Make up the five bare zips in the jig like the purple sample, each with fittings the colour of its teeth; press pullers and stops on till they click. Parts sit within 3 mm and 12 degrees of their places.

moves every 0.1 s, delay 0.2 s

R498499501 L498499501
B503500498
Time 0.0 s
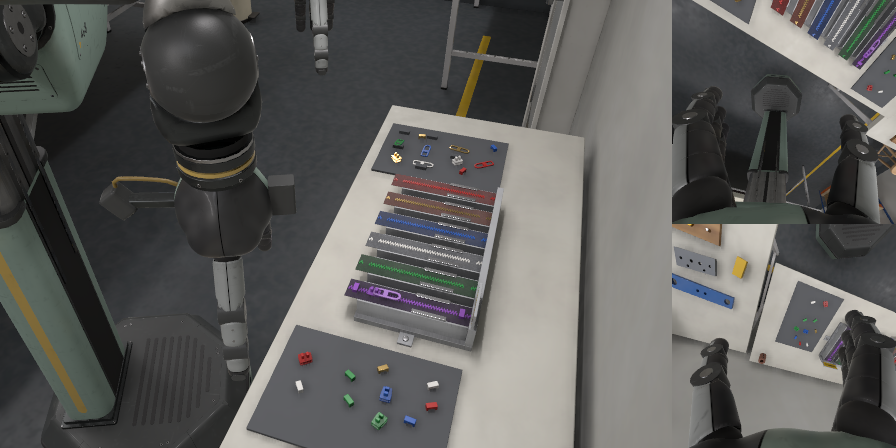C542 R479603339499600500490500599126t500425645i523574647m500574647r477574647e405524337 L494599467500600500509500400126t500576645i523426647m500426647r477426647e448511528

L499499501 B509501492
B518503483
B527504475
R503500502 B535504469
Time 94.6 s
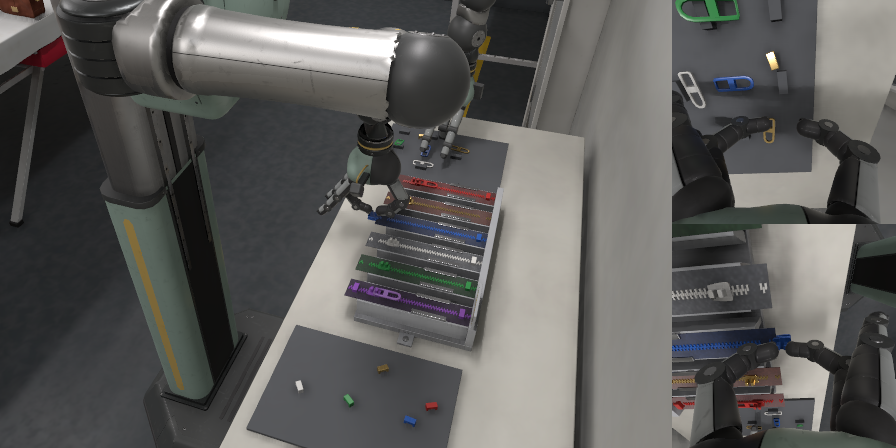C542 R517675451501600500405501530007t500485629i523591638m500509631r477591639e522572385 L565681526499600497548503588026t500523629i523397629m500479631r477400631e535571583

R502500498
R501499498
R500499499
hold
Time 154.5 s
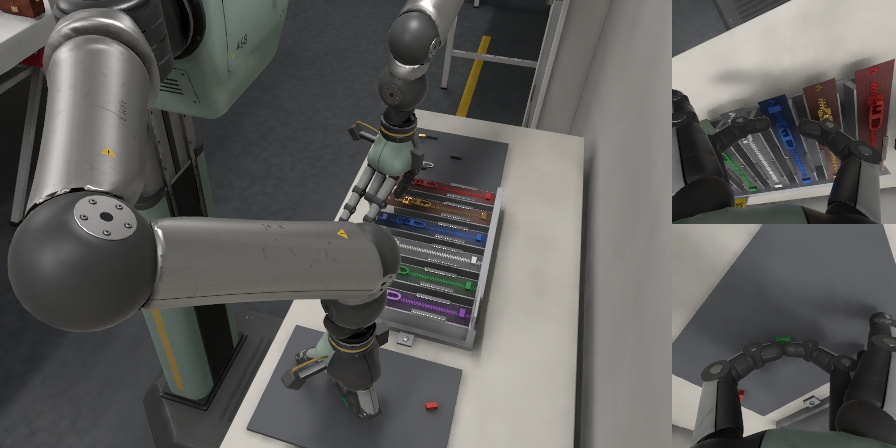C542 R505684362498600503443496582000t500489629i523594636m500506631r477593637e456573323 L526669452497600497570504572027t500523629i523399631m500479630r477398629e561562511

R500496502i500505496 L516499541500527500500e500490542
Rt500495500r500503497 L519499548500533500500e497489549
R499498501i500501499 L521499550500535500500e493491551
Rr500502498 L522500552500536500500e490499559
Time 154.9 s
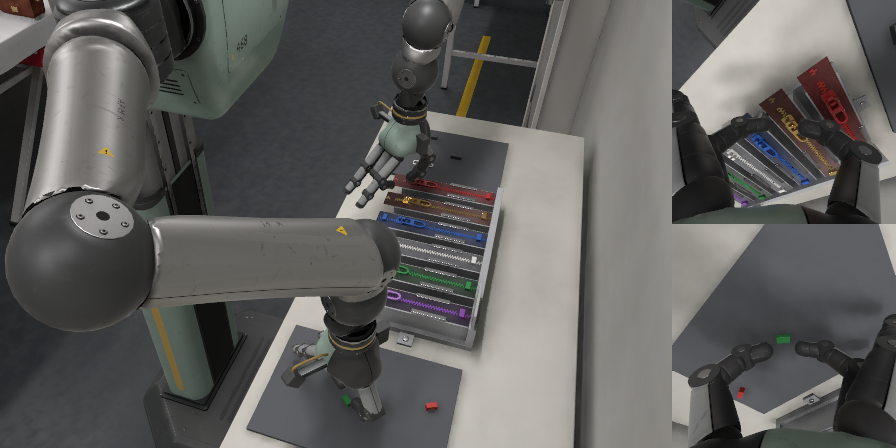C542 R505683362498600503443496582024t500478630i523602630m500520631r477601631e456572323 L532669466497600498589504546027t500523629i523399631m500479630r477398629e561559523

Rr500503497 L521504550500535500500e487510558
L521510550501534500500e484519555
L517517541501528500500e485522542
L511523528500520500500e489524527
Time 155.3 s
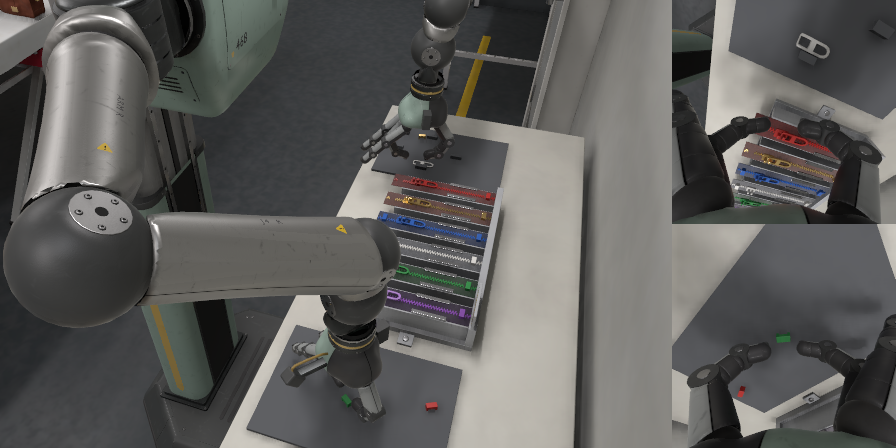C542 R505683362498600503443496582026t500477629i523602629m500521631r477600631e456572323 L542670488496600500600504494027t500523629i523399631m500479630r477398629e557559548

L506522515500511500500e495520512
L502516506500505499500e500512503
L499509501e501506499
Le501502498
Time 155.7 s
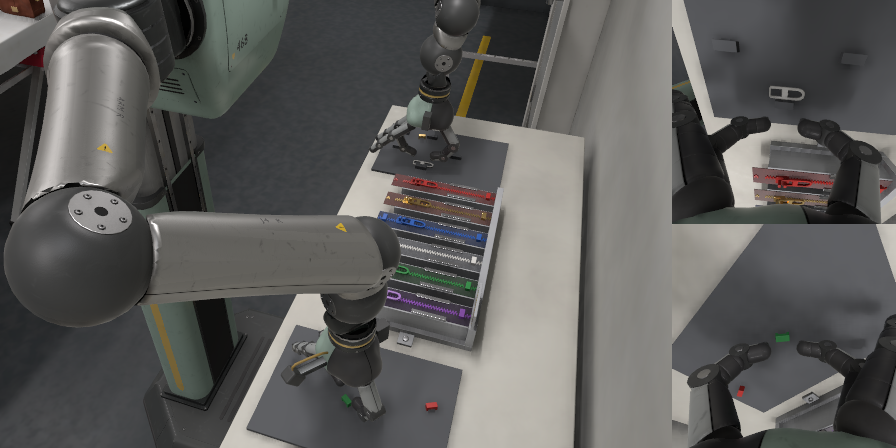C542 R505683362498600503443496582026t500477629i523603629m500521631r477600631e455572323 L547679499496600501595504469027t500523629i523399631m500479630r477398629e551568561

hold
R499499501
Lm500499500
R499501501500499500500 L499503501t500501500
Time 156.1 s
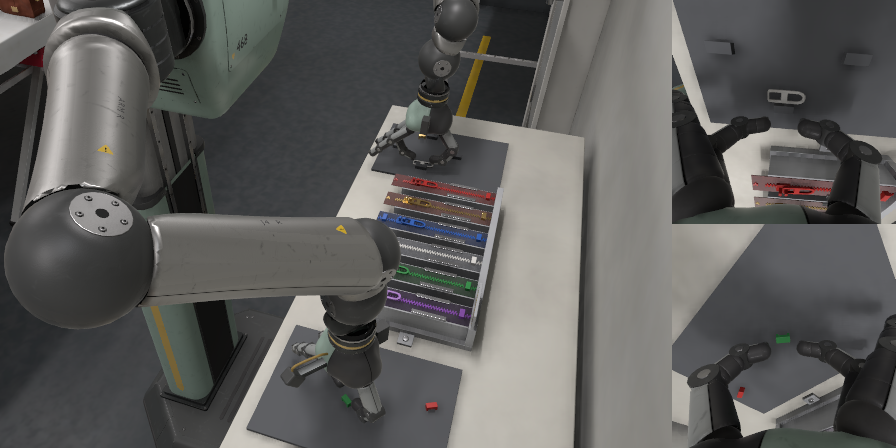C542 R505683362498600503443496582026t500477629i523603629m500521631r477600631e456572323 L546681499497600501595503468027t500523629i523399631m500479630r477398629e552570561

R497503501500498500500t500501500r500502498 L498507500
R497503501500498500500t500504500m500496500 L498509500m500499500
R498503500t500505500m500495500 L499510500500500500500
R499502500t500505500m500495500r500503497 L499508501
